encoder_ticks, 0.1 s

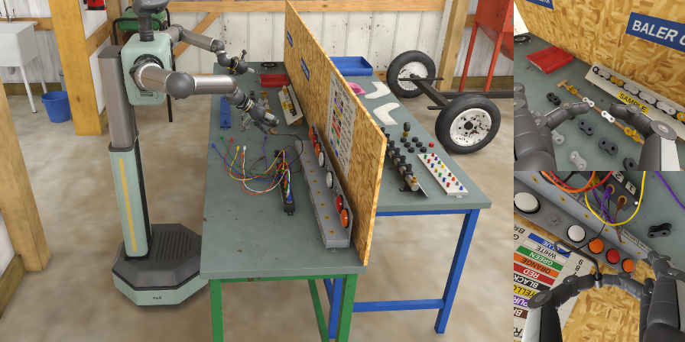R joints 114 63 -123 125 -39 -37 7, 619 -265 230, 77 8 -63, -44 78 -44, 8, tips 0 -15 128, 23 77 145, 0 10 130, -23 78 145. L joints 65 87 -76 125 -43 -63 -134, 562 516 227, 73 50 -47, 57 -82 1, 25, tips 0 23 129, 23 -102 129, 0 -20 131, -23 -103 129. Torso joints 821. Base. Camera 429 -2123 1057, 5 87 -49, 100 -5 0
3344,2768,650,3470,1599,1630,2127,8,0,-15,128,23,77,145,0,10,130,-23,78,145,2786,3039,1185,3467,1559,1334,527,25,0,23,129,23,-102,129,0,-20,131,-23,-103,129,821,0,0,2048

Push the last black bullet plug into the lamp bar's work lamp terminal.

3343,2796,637,3434,1633,1625,1969,0,0,4,114,23,77,145,0,-18,106,-23,77,145,2786,3039,1185,3467,1557,1334,528,25,0,23,129,23,-102,129,0,-20,130,-23,-103,129,820,0,0,2048
